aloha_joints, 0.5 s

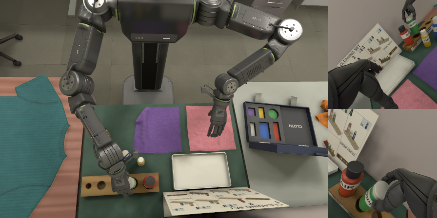R joints 65 21 -60 60 50 -58 29, 700 -112 953, -2 14 -99, 99 13 -1, 41, tips 13 11 104, 20 65 105, 5 65 105, -8 35 48, -18 34 43. L joints 102 71 -120 130 -141 52 -108, 476 238 990, 10 -1 -100, -99 14 -10, 81, tips 13 10 103, 18 -89 104, 3 -90 105, -11 -90 102, -24 -88 86. Torso joints 772. Base. Camera 718 -54 1814, -36 11 -93, 5 99 9
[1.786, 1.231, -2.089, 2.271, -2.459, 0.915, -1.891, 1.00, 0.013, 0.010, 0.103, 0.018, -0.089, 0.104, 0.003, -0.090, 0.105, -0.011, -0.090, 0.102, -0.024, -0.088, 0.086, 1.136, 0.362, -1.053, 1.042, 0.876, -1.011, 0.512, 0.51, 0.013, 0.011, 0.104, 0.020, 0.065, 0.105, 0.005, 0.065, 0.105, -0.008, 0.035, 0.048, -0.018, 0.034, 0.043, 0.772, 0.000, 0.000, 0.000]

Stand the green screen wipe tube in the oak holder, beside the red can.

[1.786, 1.231, -2.089, 2.271, -2.459, 0.914, -1.891, 1.00, 0.013, 0.010, 0.103, 0.018, -0.089, 0.104, 0.003, -0.090, 0.105, -0.011, -0.090, 0.102, -0.024, -0.088, 0.086, 1.118, 0.335, -1.062, 1.015, 0.845, -0.981, 0.530, 0.33, 0.014, 0.035, 0.099, 0.019, 0.052, 0.103, 0.005, 0.053, 0.102, -0.008, 0.035, 0.048, -0.018, 0.034, 0.043, 0.772, 0.000, 0.000, 0.000]
